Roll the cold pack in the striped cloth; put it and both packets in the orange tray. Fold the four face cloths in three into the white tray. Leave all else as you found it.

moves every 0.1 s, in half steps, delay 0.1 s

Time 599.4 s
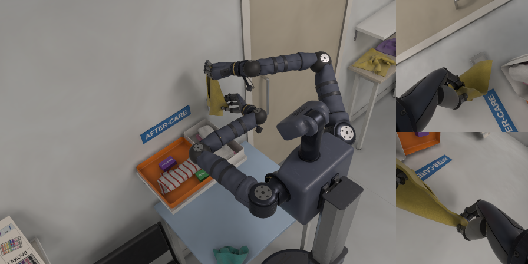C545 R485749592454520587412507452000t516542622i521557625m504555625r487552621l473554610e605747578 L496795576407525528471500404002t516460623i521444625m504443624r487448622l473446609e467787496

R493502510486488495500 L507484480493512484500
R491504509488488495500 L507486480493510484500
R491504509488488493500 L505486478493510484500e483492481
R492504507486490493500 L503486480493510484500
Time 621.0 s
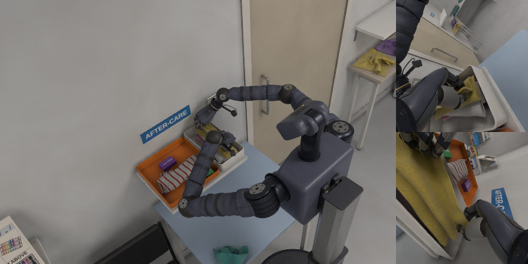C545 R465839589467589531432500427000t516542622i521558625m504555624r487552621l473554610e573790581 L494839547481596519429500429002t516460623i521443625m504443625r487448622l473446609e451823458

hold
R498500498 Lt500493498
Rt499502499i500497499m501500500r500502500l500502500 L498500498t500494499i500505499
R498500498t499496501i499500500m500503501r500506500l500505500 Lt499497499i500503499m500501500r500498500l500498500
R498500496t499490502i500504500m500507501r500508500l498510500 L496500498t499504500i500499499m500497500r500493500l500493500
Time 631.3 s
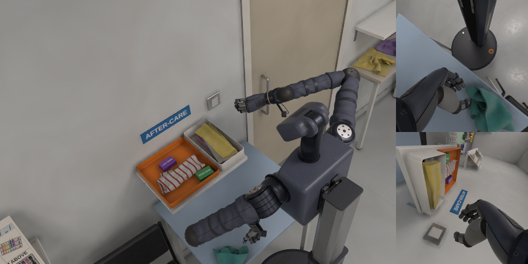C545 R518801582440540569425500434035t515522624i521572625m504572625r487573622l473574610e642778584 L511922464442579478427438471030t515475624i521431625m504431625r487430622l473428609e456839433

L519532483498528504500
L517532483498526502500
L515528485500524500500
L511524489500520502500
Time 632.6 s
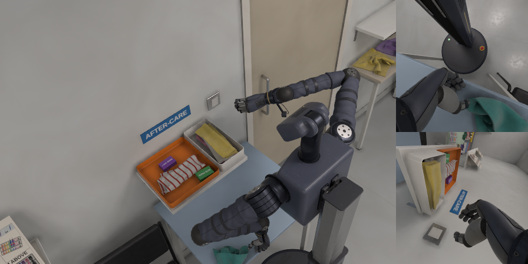C545 R518801582440540569425500434035t515522624i521572625m504572625r487573622l473574610e642778584 L516933460436577495423436495030t515475624i521431625m504431625r487430622l473428609e462846437

L486508503
L484506503
L482504503
L480502503
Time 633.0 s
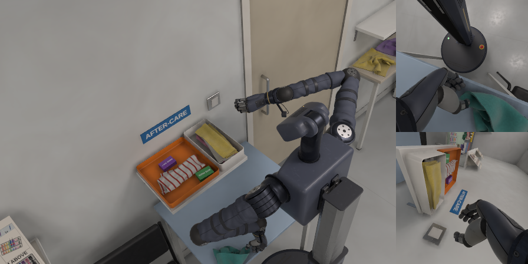C545 R518801582440540569425500434035t515522624i521572625m504572625r487573622l473574610e642778584 L512934461436577495423436494029t515475624i521431625m504431625r487430622l473428609e461845437

L478502501
L478502499
L480502497
L482502497
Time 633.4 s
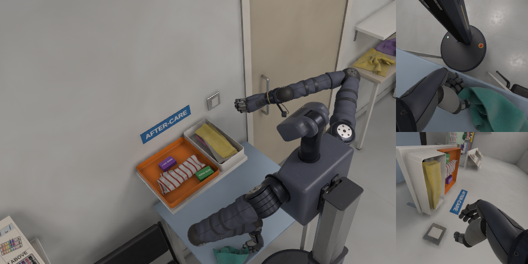C545 R518801582440540569425500434035t515522624i521572625m504572625r487573622l473574610e642778584 L508934461436577495423436494029t515475624i521431625m504431625r487430622l473428609e459842435

L486502497m501498500
L490502497
hold
Lm500498501
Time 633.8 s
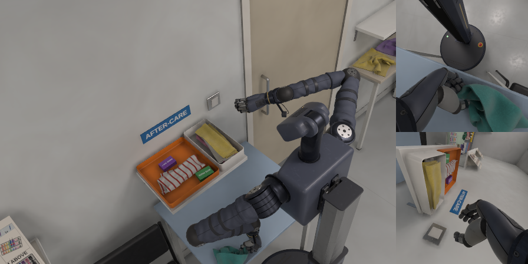C545 R518801582440540569425500434035t515522624i521572625m504572625r487573622l473574610e642778584 L506934461436577496423436494029t515476624i521431625m504431625r487430622l473428609e457841434

Lt500498500i500503500m500501501r500503500l500503500
Lt501495499m499500500r500506500l500506500
Lt501491498i500504499m500501499r500506500l500506500
Lt501489497i500505498m500502499r500504500l500505500
L500500500t500495499i500503499m500501500r500502500
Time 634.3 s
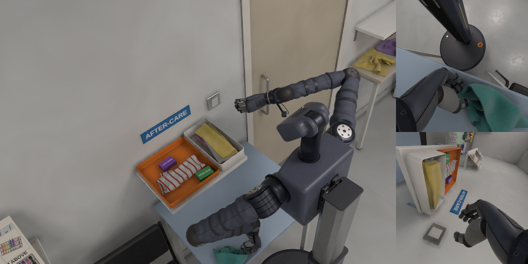C545 R518801582440540569425500434035t515522624i521572625m504572625r487573622l473574610e642778584 L506934461436577496423436494022t516471624i521434625m504433624r487435622l473433609e457841434

Lt500495499i500503500m500501500
Lm500501500r500501500
Lt500496499i500502500m500502500r500501500l500501500
Li500502500m500502500r500502500l500502500
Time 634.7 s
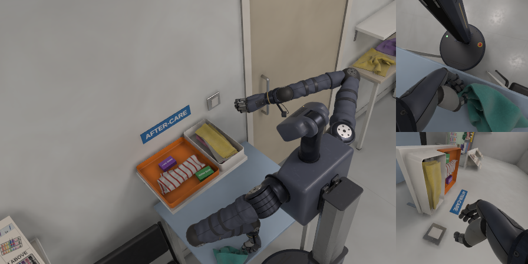C545 R518801582440540569425500434035t515522624i521572625m504572625r487573622l473574610e642778584 L506934461436577495423436494010t516462622i521439624m504435624r487438622l473436609e458841434

Lt500498500i500502500m500502500r500502500
Lt500498500m500502500r500502500l500502500
Li500502499m500502500r500502500
Lt500498500m500502500r500502500l500502500
Lt500498500i500502500m500502500
Lr500501500
Lt500498500i500502500r500501500l500501500
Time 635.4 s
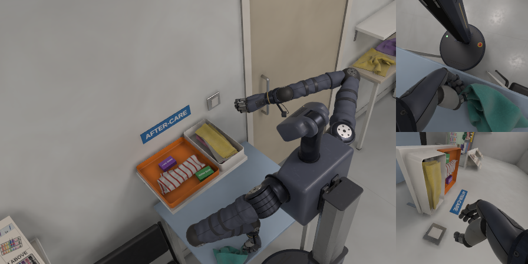C545 R518801582440540569425500434035t515522624i521572625m504572625r487573622l473574610e642778584 L506934461436577495423436494003t516459622i521442624m504439624r487441622l473439609e458841434

Lt500497499i500503499m500502500r500502500l500502500
hold
Lr500502500
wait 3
Ll499501500
hold
hold
L500498500
L500494500500500498500
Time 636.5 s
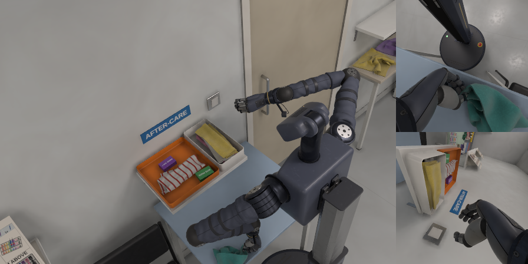C545 R518801582440540569425500434035t515522624i521572625m504572625r487573622l473574610e642778584 L506934461436577495423436494002t516458622i521442624m504440625r487444622l472442609e458841434

L498488502502500494500
L498482502503502490500
L498476504503502490500
L496472504505502488500
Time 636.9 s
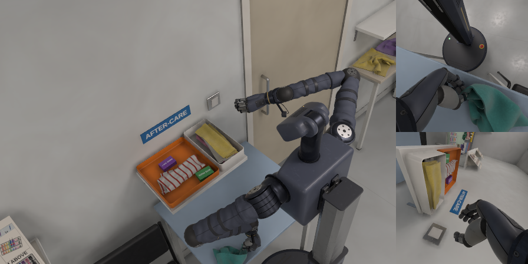C545 R518801582440540569425500434035t515522624i521572625m504572625r487573622l473574610e642778584 L505931461440580497420440494002t516458622i521442624m504440625r487444622l472442609e456838432

L496468506505500486500e481464483
L494466506507500486500e479460481
L492466505509500487500
L490464505509500485500
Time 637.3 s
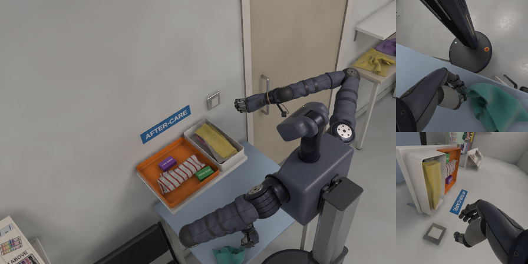C545 R518801582440540569425500434035t515522624i521572625m504572625r487573622l473574610e642778584 L505925462448585501415448492002t516458622i521442624m504440625r487444622l472442609e452831428

L490462507511498483500
L489462509511498483500
L489466509511498485500
L492472507509500489500
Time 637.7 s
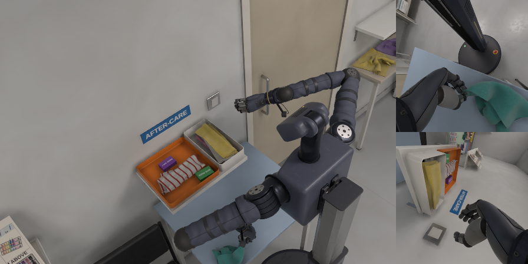C545 R518801582440540569425500434035t515522624i521572625m504572625r487573622l473574610e642778584 L503917464459591508409460487002t516458622i521442624m504440625r487444622l472442609e449821420

L494482506504500492500
L496488504502500494500
hold
hold
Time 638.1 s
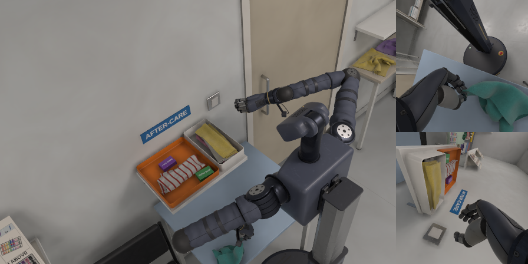C545 R518801582440540569425500434035t515522624i521572625m504572625r487573622l473574610e642778584 L502913466464593512407466486002t516458622i521442624m504440625r487444622l472442609e448815415

hold
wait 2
L500496504500498500500
L501492510500496500500
L503486520498494500500
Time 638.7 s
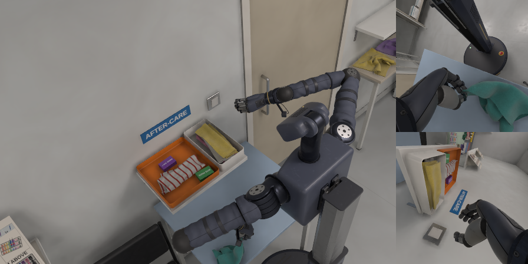C545 R518801582440540569425500434035t515522624i521572625m504572625r487573622l473574610e642778584 L502912466464593511407466485002t516458622i521442624m504440625r487444622l472442609e448815415

L504480530496492498500
L506474538496490498500
L507470543496490498500
L509468545496490498500
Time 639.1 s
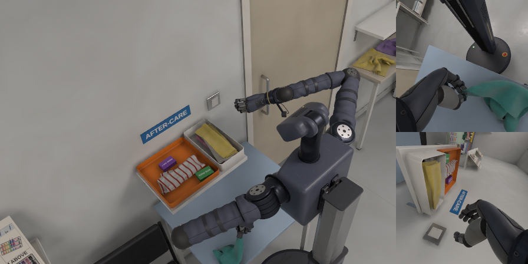C545 R518801582440540569425500434035t515522624i521572625m504572625r487573622l473574610e642778584 L503908473465593507408467480002t516458622i521442624m504440625r487444622l472442609e447815419

L509466545496488498500
L511464545496488498500
L511462545496488498500
L513462543496488498500
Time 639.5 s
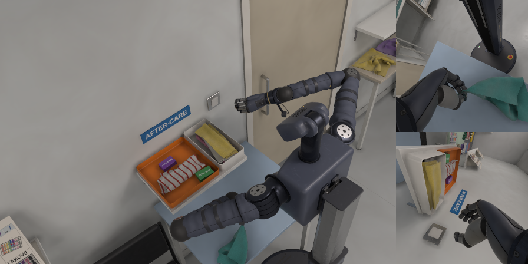C545 R518801582440540569425500434035t515522624i521572625m504572625r487573622l473574610e642778584 L505900482466594501409468473002t516458622i521442624m504440625r487444622l472442609e446815427

L513460543496490498500
L515458543498490498500e497488546
L517458541498490498500
L517458541498490498500
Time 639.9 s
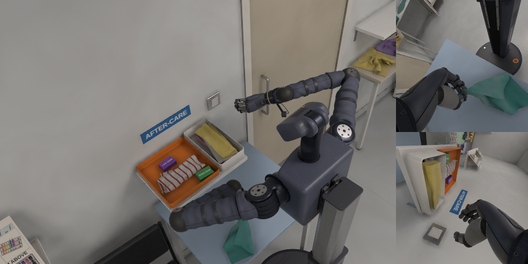C545 R518801582440540569425500434035t515522624i521572625m504572625r487573622l473574610e642778584 L508891492468595496411469466002t516458622i521442624m504440625r487444622l472442609e445814437

L517458541500490498500
L519456541500490498500
L521452541500490500500
L521450541502490500500
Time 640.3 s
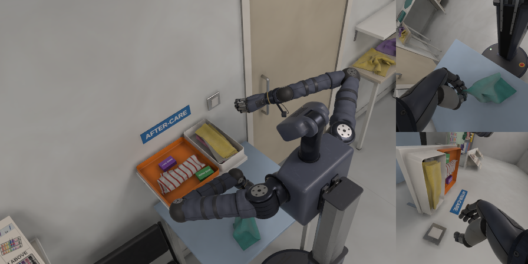C545 R518801582440540569425500434035t515522624i521572625m504572625r487573622l473574610e642778584 L512882501470595493414470460002t516458622i521442624m504440625r487444622l472442609e445812446

L521450541502492500500
L524448540502492500500
L526446540504492500500
L525446542504492500500e511470553
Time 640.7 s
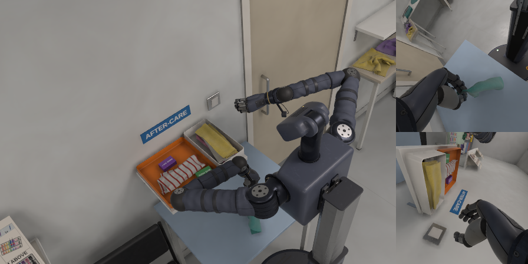C545 R518801582440540569425500434035t515522624i521572625m504572625r487573622l473574610e642778584 L517870510470595493417470454002t516458622i521442624m504440625r487444622l472442609e446808457

L525444542504492500500
L527442542504492500500
L530440540504492500500
L530440540504492500500
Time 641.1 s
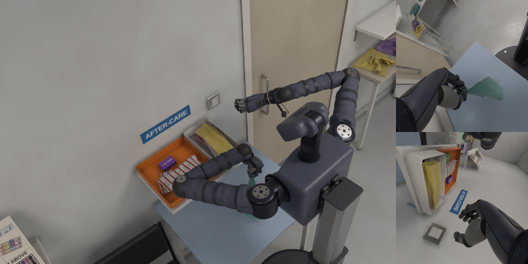C545 R518801582440540569425500434035t515522624i521572625m504572625r487573622l473574610e642778584 L522858519470595494420471448002t516458622i521442624m504440625r487444622l472442609e448802468

L530442538504494500500
L526448532502494500500
L520458525502494500500
L515472519
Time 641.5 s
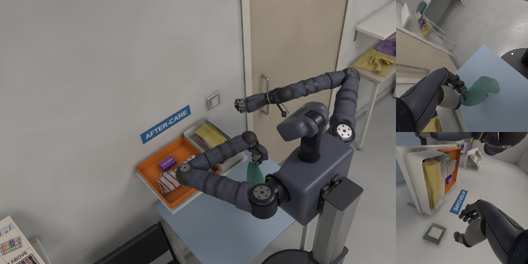C545 R518801582440540569425500434035t515522624i521572625m504572625r487573622l473574610e642778584 L528846527470595494423472443002t516458622i521442624m504440625r487444622l472442609e453796478

L509482511
hold
L500498500
hold
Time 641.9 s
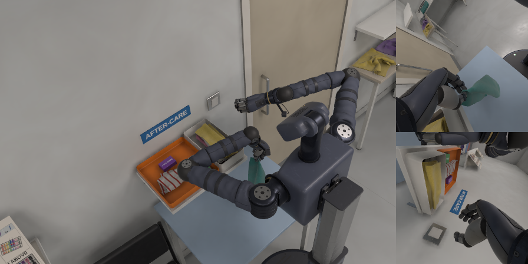C545 R518801582440540569425500434035t515522624i521572625m504572625r487573622l473574610e642778584 L530843529470595495423473442002t516458621i521442624m504440625r487444622l472442609e455793481

hold
hold
hold
hold
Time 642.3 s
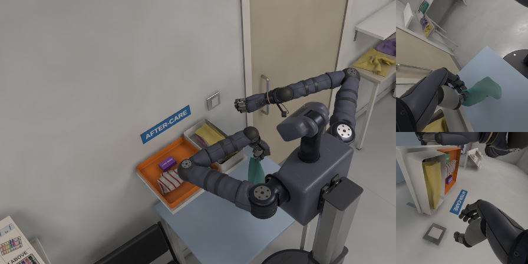C545 R518801582440540569425500434035t515522624i521572625m504572625r487573622l473574610e642778584 L530843529470595495423473442002t516458621i521442624m504440625r487444622l472442609e455793481

hold
hold
hold
hold
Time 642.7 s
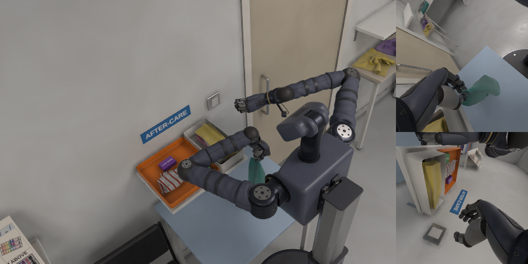C545 R518801582440540569425500434035t515522624i521572625m504572625r487573622l473574610e642778584 L530843529470595495423473442002t516458621i521442624m504440625r487444622l472442609e455793481

hold
hold
hold
hold
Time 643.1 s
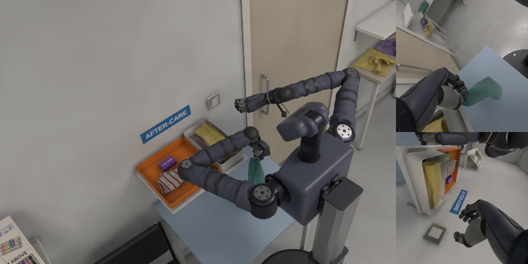C545 R518801582440540569425500434035t515522624i521572625m504572625r487573622l473574610e642778584 L530843529470595495423473442002t516458621i521442624m504440625r487444622l472442609e455793481

hold
hold
hold
hold
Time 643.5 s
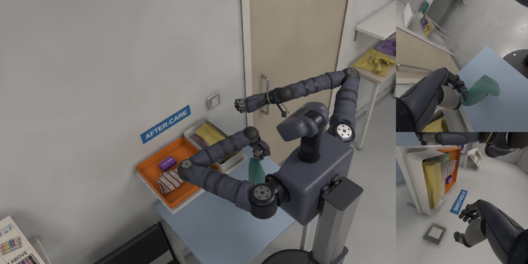C545 R518801582440540569425500434035t515522624i521572625m504572625r487573622l473574610e642778584 L530843529470595495423473442002t516458621i521442624m504440625r487444622l472442609e455793481

hold
hold
hold
hold
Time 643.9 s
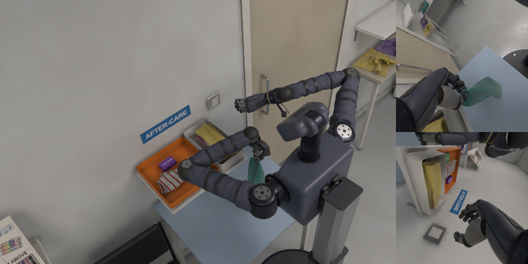C545 R518801582440540569425500434035t515522624i521572625m504572625r487573622l473574610e642778584 L530843529470595495423473442002t516458621i521442624m504440625r487444622l472442609e455793481

hold
hold
hold
hold
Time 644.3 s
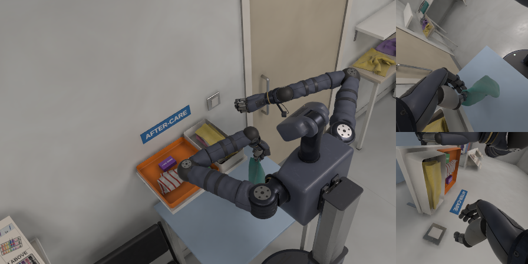C545 R518801582440540569425500434035t515522624i521572625m504572625r487573622l473574610e642778584 L530843529470595495423473442002t516458621i521442624m504440625r487444622l472442609e455793481

hold
hold
hold
hold
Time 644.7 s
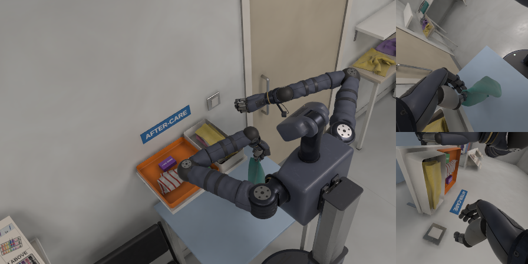C545 R518801582440540569425500434035t515522624i521572625m504572625r487573622l473574610e642778584 L530843529470595495423473442002t516458621i521442624m504440625r487444622l472442609e455793481

hold
hold
hold
hold
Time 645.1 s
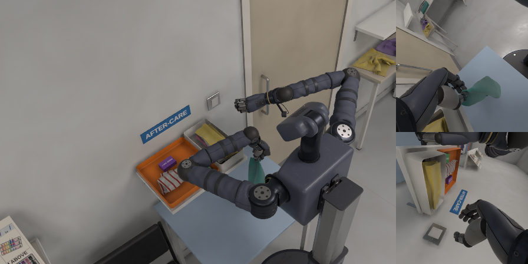C545 R518801582440540569425500434035t515522624i521572625m504572625r487573622l473574610e642778584 L530843529470595495423473442002t516458621i521442624m504440625r487444622l472442609e455793481

hold
hold
hold
hold
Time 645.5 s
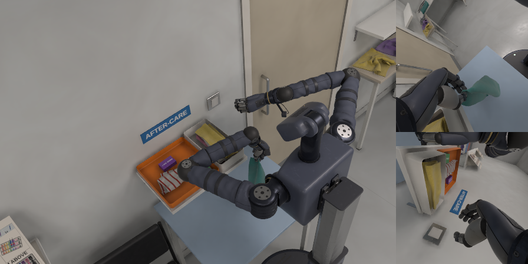C545 R518801582440540569425500434035t515522624i521572625m504572625r487573622l473574610e642778584 L530843529470595495423473442002t516458621i521442624m504440625r487444622l472442609e455793481

hold
hold
hold
hold
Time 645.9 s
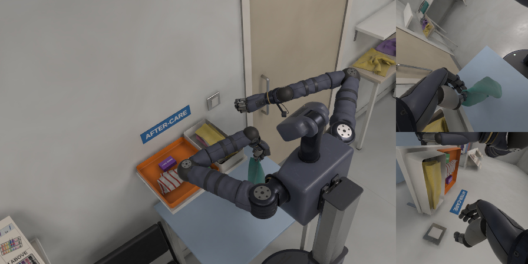C545 R518801582440540569425500434035t515522624i521572625m504572625r487573622l473574610e642778584 L530843529470595495423473442002t516458621i521442624m504440625r487444622l472442609e455793481

hold
hold
hold
hold
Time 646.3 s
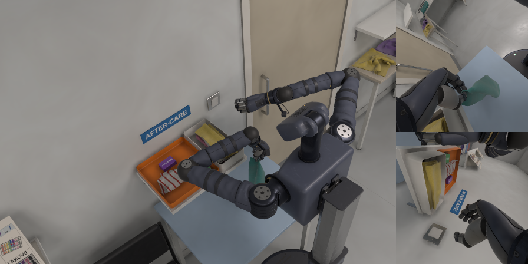C545 R518801582440540569425500434035t515522624i521572625m504572625r487573622l473574610e642778584 L530843529470595495423473442002t516458621i521442624m504440625r487444622l472442609e455793481

hold
hold
hold
hold
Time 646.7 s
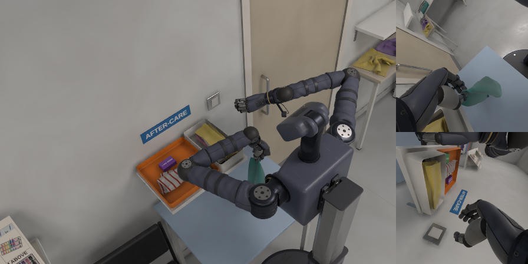C545 R518801582440540569425500434035t515522624i521572625m504572625r487573622l473574610e642778584 L530843529470595495423473442002t516458621i521442624m504440625r487444622l472442609e455793481

hold
hold
hold
hold
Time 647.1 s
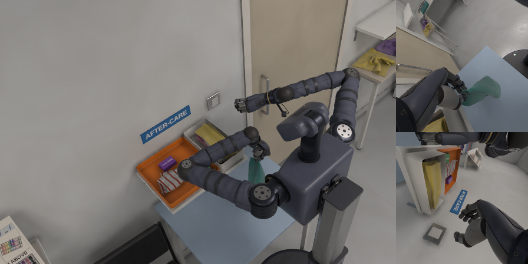C545 R518801582440540569425500434035t515522624i521572625m504572625r487573622l473574610e642778584 L530843529470595495423473442002t516458621i521442624m504440625r487444622l472442609e455793481

hold
hold
hold
hold
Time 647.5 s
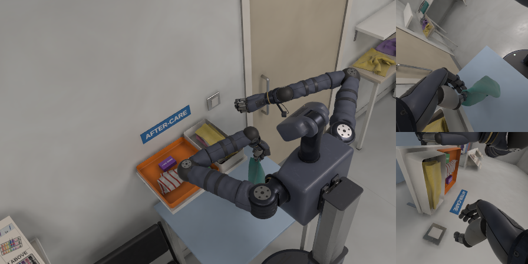C545 R518801582440540569425500434035t515522624i521572625m504572625r487573622l473574610e642778584 L530843529470595495423473442002t516458621i521442624m504440625r487444622l472442609e455793481

hold
hold
hold
hold
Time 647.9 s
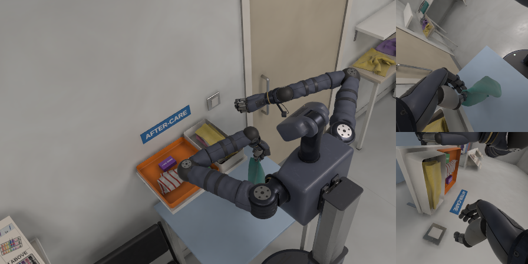C545 R518801582440540569425500434035t515522624i521572625m504572625r487573622l473574610e642778584 L530843529470595495423473442002t516458621i521442624m504440625r487444622l472442609e455793481

hold
hold
hold
hold
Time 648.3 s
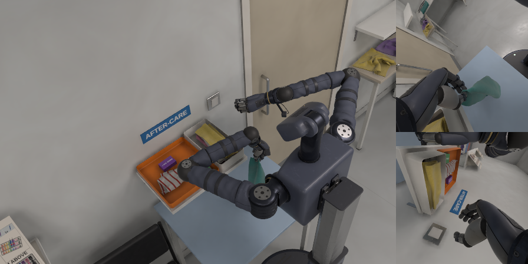C545 R518801582440540569425500434035t515522624i521572625m504572625r487573622l473574610e642778584 L530843529470595495423473442002t516458621i521442624m504440625r487444622l472442609e455793481

hold
hold
hold
hold
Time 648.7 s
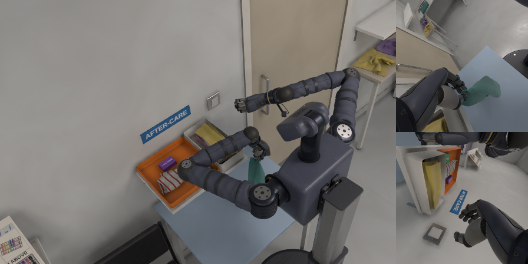C545 R518801582440540569425500434035t515522624i521572625m504572625r487573622l473574610e642778584 L530843529470595495423473442002t516458621i521442624m504440625r487444622l472442609e455793481

hold
hold
L502494500
L504486498500498502500
L508474497502498502500
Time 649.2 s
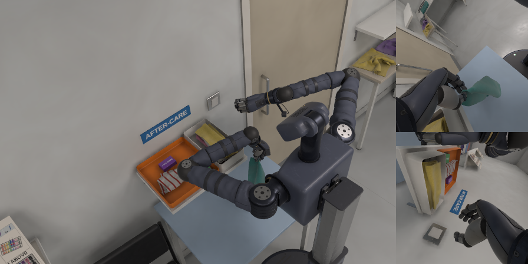C545 R518801582440540569425500434035t515522624i521572625m504572625r487573622l473574610e642778584 L530843529470595495423473442002t516458621i521442624m504440625r487444622l472442609e455793482

L512462497
L512454497502500502500
L512450497502498502500
L512448497502498502500
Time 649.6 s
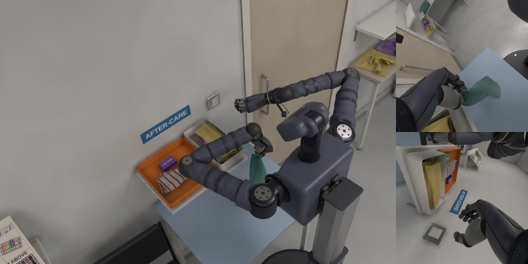C545 R518801582440540569425500434035t515522624i521572625m504572625r487573622l473574610e642778584 L532835528469595496424472441002t516458621i521442624m504440625r487444622l472442609e456788483

L510446497502498502500
L508446497502500502500e508458503
L508448497502500502500
R500498500498500498500 L506448498502498502500
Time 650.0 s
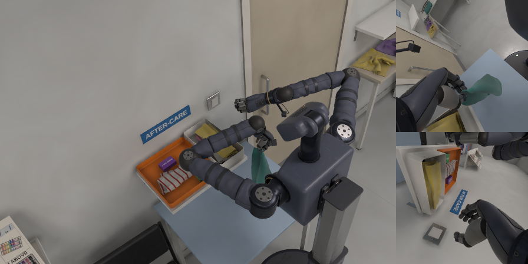C545 R518801582440540569425500434035t515522624i521572625m504572625r487573622l473574610e642778584 L534824528467594497425472440002t516458621i521442624m504440625r487444622l472442609e458780485

L506448498502498502500
R500500500500498500500 L504448498504498502500
L502448498
L502448498502498502500
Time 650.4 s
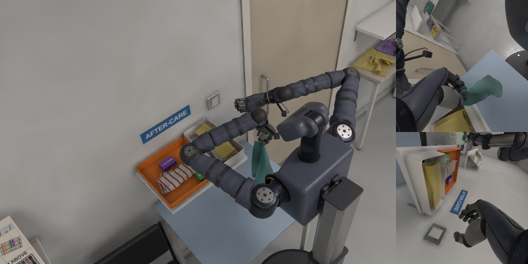C545 R518801582440541568425500434035t515522624i521572625m504572625r487573622l473574610e642777584 L535812528466594499426472439002t516458621i521442624m504440625r487444622l472442609e460772485

L502448500504498502500
L502450500504498504500
R500500498498500500500 L502450498
L502450498504500502500
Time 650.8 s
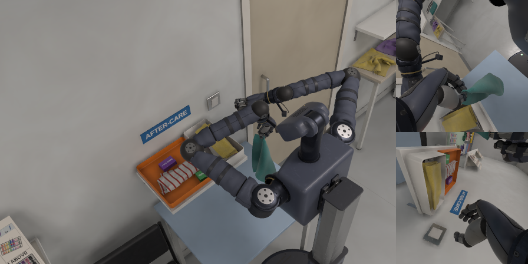C545 R518801582439541568425500434035t515522624i521572625m504572625r487573622l473574610e642778584 L536801528464593500428472437002t516458621i521442624m504440625r487444622l472442609e462766485

L500450500506498502500
R500498500500498498500 L498448500506498504500
L498446498504498504500
L496444498504498504500e511464487
